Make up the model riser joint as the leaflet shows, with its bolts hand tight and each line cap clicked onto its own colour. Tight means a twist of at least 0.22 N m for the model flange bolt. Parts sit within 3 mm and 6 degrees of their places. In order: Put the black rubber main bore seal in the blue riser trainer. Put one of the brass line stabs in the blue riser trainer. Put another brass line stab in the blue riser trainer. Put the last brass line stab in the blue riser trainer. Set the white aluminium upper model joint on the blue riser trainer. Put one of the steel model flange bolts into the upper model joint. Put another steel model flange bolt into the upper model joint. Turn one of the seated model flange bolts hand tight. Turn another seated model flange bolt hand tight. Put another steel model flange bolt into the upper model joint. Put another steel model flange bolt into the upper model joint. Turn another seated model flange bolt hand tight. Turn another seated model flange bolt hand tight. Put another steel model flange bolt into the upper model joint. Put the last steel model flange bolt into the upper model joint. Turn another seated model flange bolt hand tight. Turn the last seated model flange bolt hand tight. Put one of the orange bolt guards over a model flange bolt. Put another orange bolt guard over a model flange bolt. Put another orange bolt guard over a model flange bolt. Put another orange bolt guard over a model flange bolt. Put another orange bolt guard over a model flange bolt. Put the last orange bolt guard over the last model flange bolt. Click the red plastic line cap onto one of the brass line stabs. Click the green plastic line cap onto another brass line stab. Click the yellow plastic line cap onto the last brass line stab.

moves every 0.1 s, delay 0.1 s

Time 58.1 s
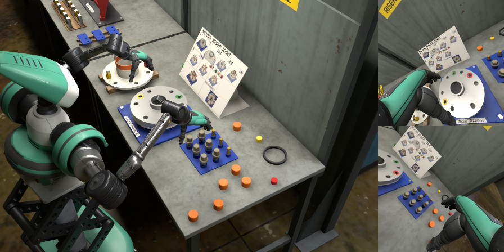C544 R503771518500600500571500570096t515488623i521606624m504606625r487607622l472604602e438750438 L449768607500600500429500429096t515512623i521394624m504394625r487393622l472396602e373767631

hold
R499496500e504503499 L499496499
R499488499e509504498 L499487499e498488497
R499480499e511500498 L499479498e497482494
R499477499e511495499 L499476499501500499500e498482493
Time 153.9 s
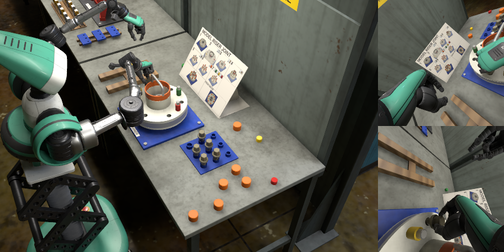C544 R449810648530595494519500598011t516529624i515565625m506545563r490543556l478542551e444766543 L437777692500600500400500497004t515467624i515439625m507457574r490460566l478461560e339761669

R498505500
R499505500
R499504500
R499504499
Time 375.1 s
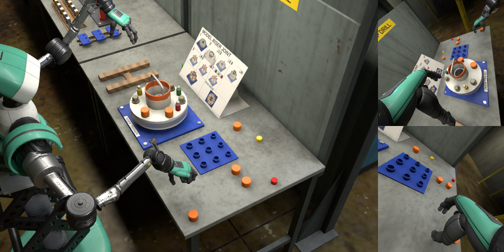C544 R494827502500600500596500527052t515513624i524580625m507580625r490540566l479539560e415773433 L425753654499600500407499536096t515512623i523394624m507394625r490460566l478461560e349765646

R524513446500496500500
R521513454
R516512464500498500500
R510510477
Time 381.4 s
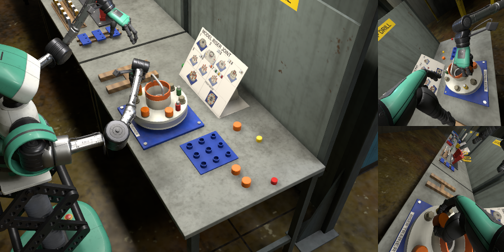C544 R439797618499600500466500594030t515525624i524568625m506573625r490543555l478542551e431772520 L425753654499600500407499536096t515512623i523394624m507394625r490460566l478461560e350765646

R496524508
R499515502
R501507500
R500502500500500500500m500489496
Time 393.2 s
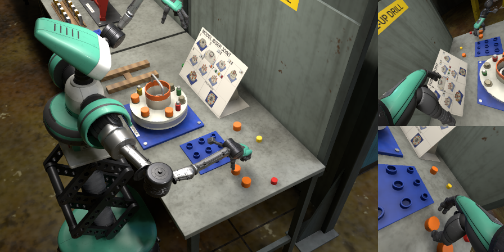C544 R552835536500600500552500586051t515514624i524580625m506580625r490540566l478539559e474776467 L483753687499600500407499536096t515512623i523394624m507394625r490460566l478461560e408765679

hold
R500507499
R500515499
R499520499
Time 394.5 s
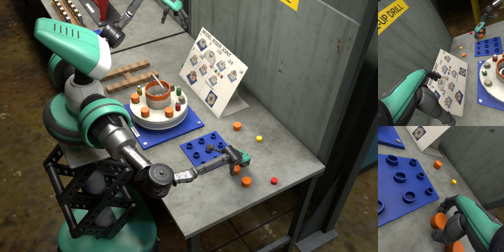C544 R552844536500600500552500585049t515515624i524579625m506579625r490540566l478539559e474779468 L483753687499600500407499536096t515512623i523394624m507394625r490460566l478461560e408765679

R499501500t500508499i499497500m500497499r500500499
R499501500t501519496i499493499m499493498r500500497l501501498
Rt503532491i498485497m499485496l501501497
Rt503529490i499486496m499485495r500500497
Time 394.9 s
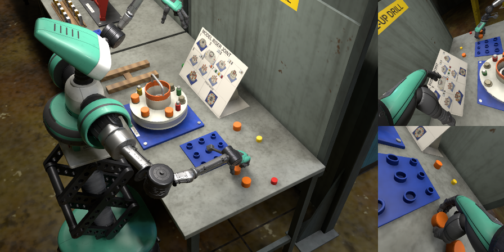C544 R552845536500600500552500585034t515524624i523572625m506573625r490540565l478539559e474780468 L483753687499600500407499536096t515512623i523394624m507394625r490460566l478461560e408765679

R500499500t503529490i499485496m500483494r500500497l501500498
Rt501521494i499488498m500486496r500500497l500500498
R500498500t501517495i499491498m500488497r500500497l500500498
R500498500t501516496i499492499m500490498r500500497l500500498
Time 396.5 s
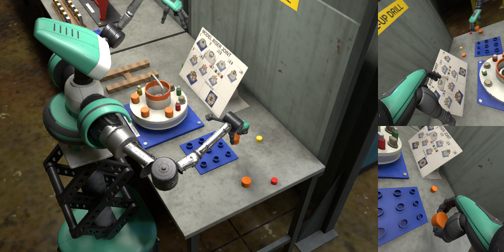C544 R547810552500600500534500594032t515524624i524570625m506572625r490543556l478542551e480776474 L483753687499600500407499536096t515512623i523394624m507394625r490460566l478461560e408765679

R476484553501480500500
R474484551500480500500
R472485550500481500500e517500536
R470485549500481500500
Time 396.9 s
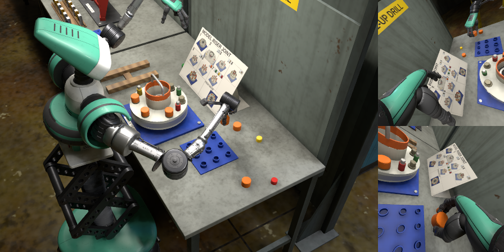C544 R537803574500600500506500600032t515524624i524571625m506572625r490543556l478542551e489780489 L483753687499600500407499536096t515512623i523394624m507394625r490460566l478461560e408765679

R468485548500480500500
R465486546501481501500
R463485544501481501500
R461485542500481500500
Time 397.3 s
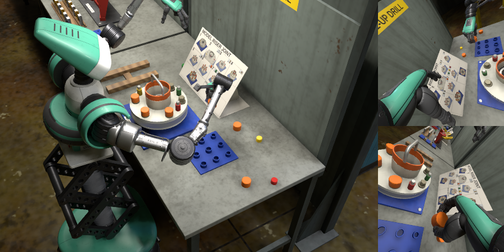C544 R524797595500600500478500597032t515524624i524571625m506572625r490543556l478542551e494779505 L483753687499600500407499536096t515512623i523394624m507394625r490460566l478461560e408765679

R460485541500481500500e505492539
R458486540500482500500
R457486538501482500500
R455486536501482500500t500512497
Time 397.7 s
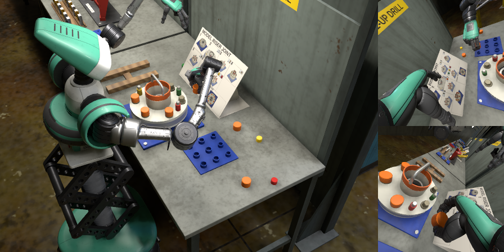C544 R507791612500600500452500587032t515524624i524571625m506572625r490543556l478542551e496777522 L483754687499600500407499536096t515512623i523394624m507394625r490460566l478461560e408765679

R453486534500482500500
R452486533500482500500
R452487532500483500500
R450487530501483500500t501514497m500492497e488487538
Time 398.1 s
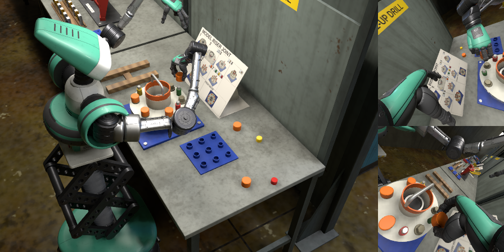C544 R488786627500600500430500571032t515524624i524570625m506572625r490543556l478542551e494774539 L483753687499600500407499536096t515512623i523394624m507394625r490460566l478461560e408765679

R449487528501483500500t501517496i499493499m500490497
R449487526500484500500t502519495i499492498m500489496
R449490525500484500500t502520495
R453503522501486500500e484487527
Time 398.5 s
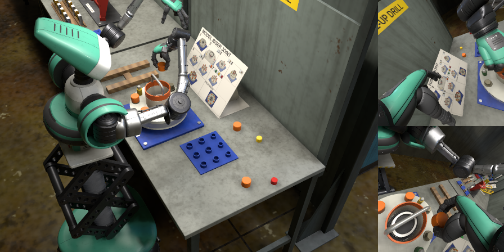C544 R467780639500600500414500552032t515524624i524570625m507572625r490543556l478542551e487768556 L483753687499600500407499536096t515512623i523394624m507394625r490460566l478461560e408765679

R460519518501488500500e490486515
R477538510500493500500e499494501
R492550503e504512495
R501549499e505522492
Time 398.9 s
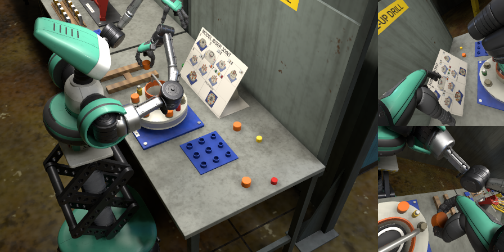C544 R450787647501600500407501536032t515524624i524570625m507572625r490543556l478542551e482764564 L483753687499600500407499536096t515512623i523394624m507394625r490460566l478461560e408765679

R502540499e503520494
R501526500
R499516500t500513497i499496499m499493498
R499506500501500500500
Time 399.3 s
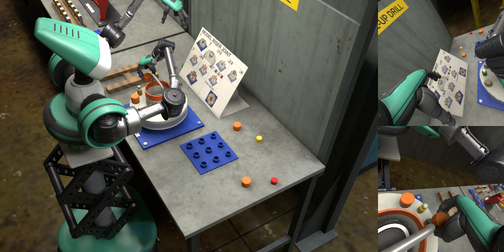C544 R451805647500600500407500536032t515524624i524570625m507572625r490543556l478542551e484771561 L483754687499600500407499536096t515512623i523394624m507394625r490460566l478461560e408765679

hold
Ri499495499m500492498
hold
hold
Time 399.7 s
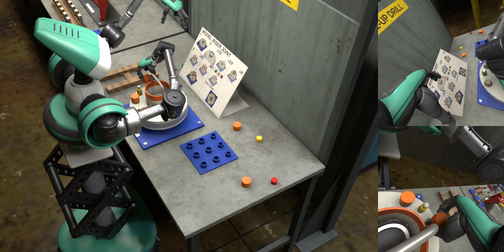C544 R450806647500600501407500536032t515524624i523571625m506572625r490543556l478542551e484772561 L483753687499600500407499536096t515512623i523394624m507394625r490460566l478461560e408765679

R500501499
R500503499
R501505499
R501505499
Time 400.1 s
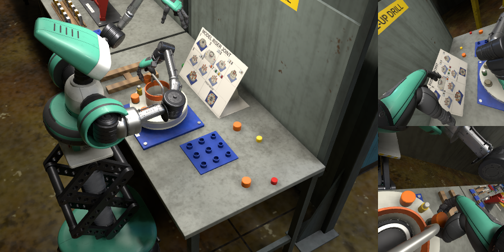C544 R450807647500600501407500536032t515524624i523571625m506572625r490543556l478542551e484773561 L483753687499600500407499536096t515512623i523394624m507394625r490460566l478461560e408765679

R500505499
R500505499
R500505499
R500505499
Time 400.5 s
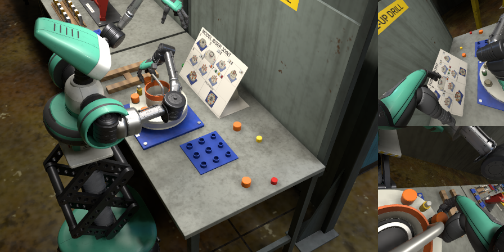C544 R451810647500600501407500536032t515524624i523571625m506572625r490543556l478542551e484774560 L483753687499600500407499536096t515512623i523394624m507394625r490460566l478461560e408765679

R500505500
R500505500
R500505500
R500505499
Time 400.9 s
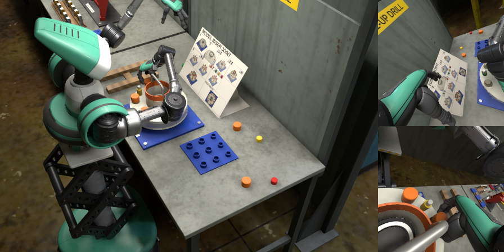C544 R451812647500600501407500537032t515524624i523571625m506572625r490543556l478542551e484775560 L483753687499600500407499536096t515512623i523394624m507394625r490460566l478461560e408765679

R499505499
R499505499
R499505500
R500505500t501516496i500493499m500490497
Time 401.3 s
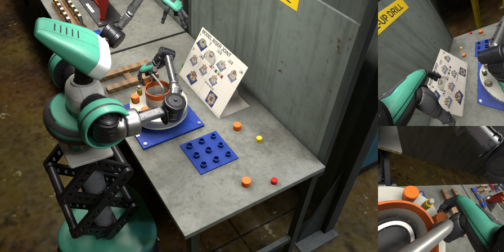C544 R451814647500600501407500537032t514524624i523571625m506572625r490543556l478542551e484776560 L483754687499600500407499536096t515512623i523394624m507394625r490460566l478461560e408765679

R500505499t502518495m500489496
R500505499
R499504499
Rt502519495i499492498m500489496
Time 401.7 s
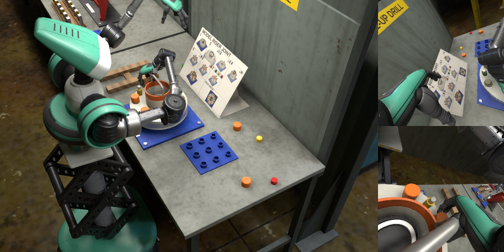C544 R451816647500600501407500537032t515524624i524570625m506572625r490543556l478542551e484778560 L483754687499600500407499536096t515512623i523394624m507394625r490460566l478461560e408765679

hold
Ri499493498
hold
Rt501510498i500497499m500495498
Rt499500500i500500501m500499500
R500499499t500499500i500501500m500501500
Rt500499500i500501500m500501500
R500496500t501498500i500502500m500502500
R500491500t501498500i500503500m500502500
R500479500t501492500i500507500m500507500r500498503l501498502
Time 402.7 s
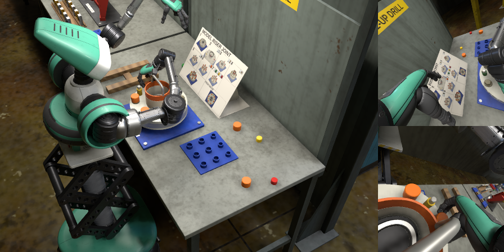C544 R451816647500600501407500537036t514522624i524572625m506574625r490543556l478542551e484778560 L483753687499600500407499536096t515512623i523394624m507394625r490460566l478461560e408765679

R500463500t500493500i500507500m500506500r500497504l501498503e501479504
R500450501m500503500r500498506l500498505e500472506
R500442500499500500500t500498500l500499504e498470507
R499440500e496466507
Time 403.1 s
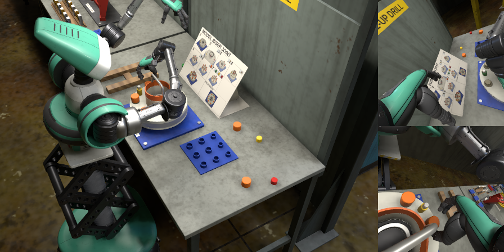C544 R451802647500600501407500536050t515515624i524579625m506580625r490540560l479540554e484770561 L483753687499600500407499536096t515512623i523394624m507394625r490460566l478461560e408765679

R499439500r500500502l501500502e494455505
R500439500r500500502e491445502
R500440500r500500502l500500502e485442501 Le500500500
R501440499r500500502l500500502e481447501
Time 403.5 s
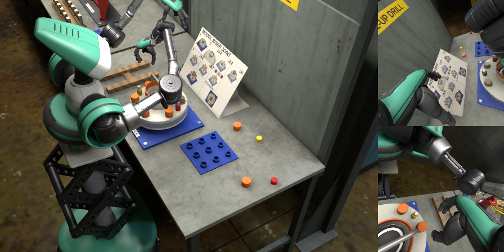C544 R451776647500600500407500536051t515514624i524579625m506580625r490540564l479539558e482752563 L483753687499600500407499536096t515512623i523394624m507394625r490460566l478461560e408765679

R503438498500501500500r500500502e479460503
R508442491500503500500
R516448483499505500500
R525460473499508500500
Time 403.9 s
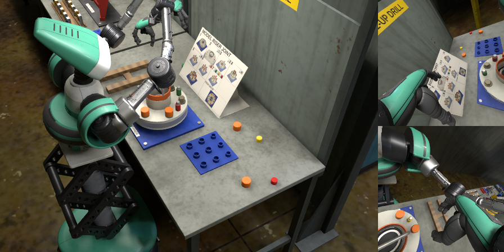C544 R452750645500600501407500538051t515514624i524579625m506580625r490540566l479539560e474734563 L483753687499600500407499536096t515512623i523394624m507394625r490460566l478461560e408765679

R533477463500511500500e522492462
R539493456500513500500e530498449
R541502453500514500500
R541506453500514500500
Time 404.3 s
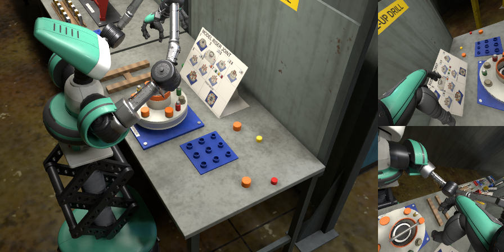C544 R465739631500600501414500551051t515514624i524579625m506580625r490540566l479539560e481730549 L483754687499600500407499536096t515512623i523394624m507394625r490460566l478461560e408765679

R540507454499513500500e519510449
R540507455499513500500e513509451
R540507455499513500500e508509451
R540507454499513500500
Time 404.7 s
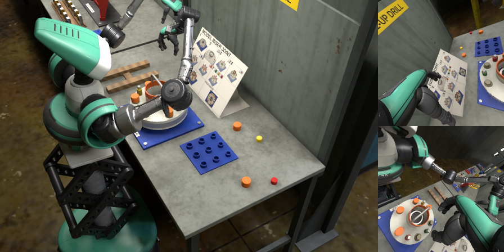C544 R482742611500600501426500567051t515514624i524579625m506580625r490540566l479539560e490734527 L483753687499600500407499536096t515512623i523394624m507394625r490460566l478461560e408765679

R540507454499513500500
R540507454500513500500
R540507454500514500500e497509462
R539507454499513500500e494507465
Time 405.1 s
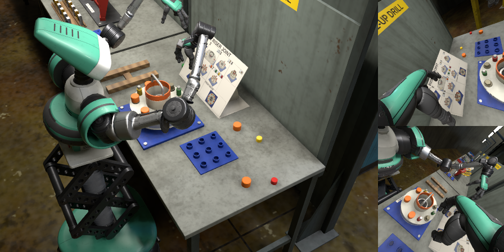C544 R499746592500600501441500580051t515514624i524579625m506580625r490540566l479539560e492740508 L483753687499600500407499536096t515512623i523394624m507394625r490460566l478461560e408765679

R539507454499513499500e494507470
R540508454499513499500e493509472
R540507454499514500500e492504476
R540507454499514500500
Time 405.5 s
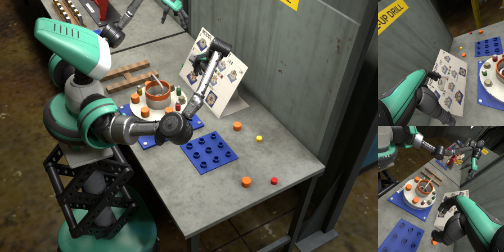C544 R516749572500600500458500591051t515514624i524579625m506580625r490540566l479539560e489743494 L483753687499600500407499536096t515512623i523394624m507394625r490460566l478461560e408765679

R540507454500513499500
R540507455500513499500
R539507454499513500500
R539507454499513500500e496499494
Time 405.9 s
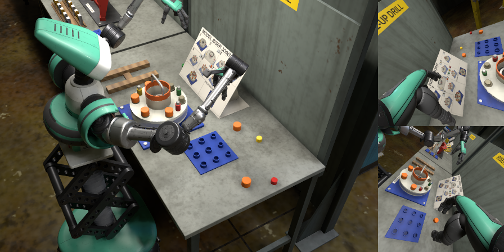C544 R533752553500600500477500597051t515514624i524579625m506580625r490540566l479539560e487746487 L483753687499600500407499536096t515512623i523394624m507394625r490460566l478461560e408765679

R540507455499513500500
R539510456499513499500
R537517458499513499500
R533528462500511499500
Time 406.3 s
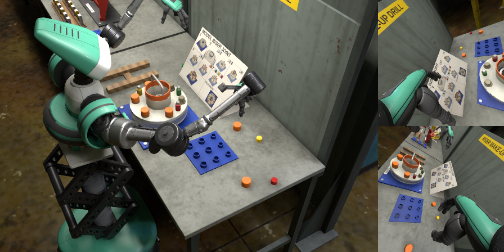C544 R550756533499600500496500600051t515514624i524579625m506580625r490540566l479539560e486746486 L483753687499600500407499536096t515512623i523394624m507394625r490460566l478461560e408765679

R526541470500508499500
R518552480499506499500
R510557489
R504560495500501500500
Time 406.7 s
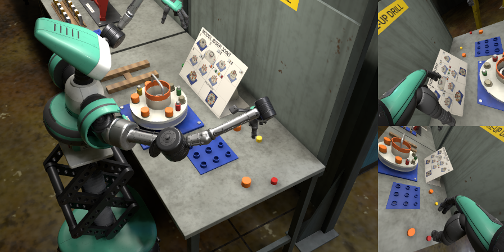C544 R561773520500600500509500600051t515514624i524579625m506580625r490540566l479539560e487752484 L483753687499600500407499536096t515512623i523394624m507394625r490460566l478461560e408765679

R501561498
R499561499e493516487
R499560499
R499560500
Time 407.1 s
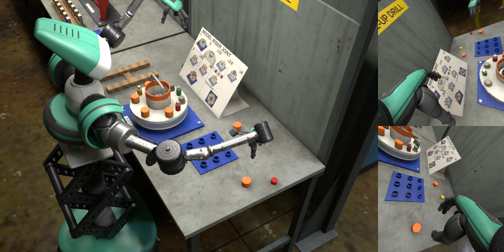C544 R562798519499600499510501599051t515514624i524579625m506579625r490540566l479539560e484761478 L483753687499600500407499536096t515512623i523394624m507394625r490460566l478461560e408765679

R499561500
R499556500
R500546500
R499533500
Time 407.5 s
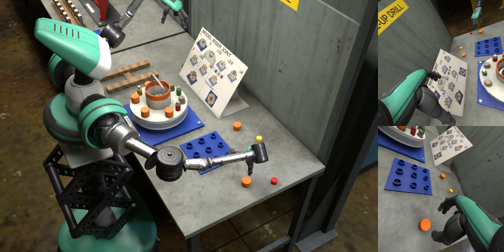C544 R562824519499600499511501599051t515514624i524579625m506579625r490540566l479539560e484768477 L483753687499600500407499536096t515512623i523394624m507394625r490460566l478461560e408765679

R499520500
R500510500
hold
R500500500
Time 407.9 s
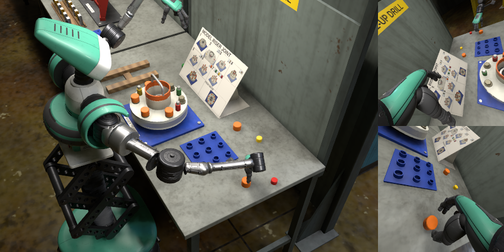C544 R562834519500600499511501599051t515514624i524579625m506579625r490540566l479539560e484771478 L483753687499600500407499536096t515512623i523394624m507394625r490460566l478461560e408765679

hold
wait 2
R497508500
R495516501
R496521500e500504501
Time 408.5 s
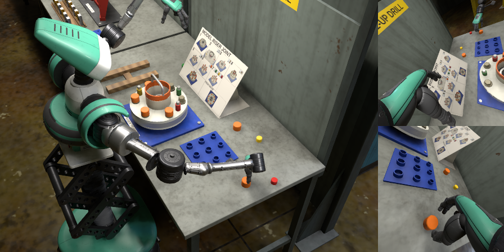C544 R562835519500600500511501599051t515514624i524579625m506579625r490540566l479539560e484771478 L483753687499600500407499536096t515512623i523394624m507394625r490460566l478461560e408765679

R498519500501500499500e501503502
R499515500
R499511500500500500500
hold
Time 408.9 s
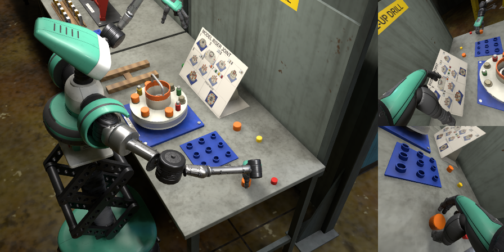C544 R561843519500600500511500599051t515514624i524579625m506579625r490540566l479539560e484773479 L483753687499600500407499536096t515512623i523394624m507394625r490460566l478461560e408765679

hold
hold
hold
R500500500t500506500i500494500m500495500
R500501500t500511500i500489500m500489500
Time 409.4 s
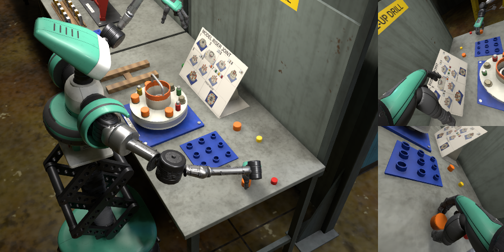C544 R561844519500600500511500599051t515514624i524579625m506579625r490540566l479539560e484774479 L483753687499600500407499536096t515512623i523394624m507394625r490460566l478461560e408765679

Rt500504500i500498500m500499500
R500501500t501514498i499494499m500494499r500500498l500500498
R499501500t500498500i500496500m499500500r500499500l501500500
R499501500t501508498i500494499m500494499r500500499l500500499
